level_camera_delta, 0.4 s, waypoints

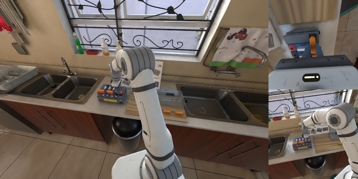R -135 533 590, 0 100 0, -17 0 -99, 17. Base. Camera 673, 0 66 75, 100 0 0

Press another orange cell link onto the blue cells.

R500530500500500500483 B500500500
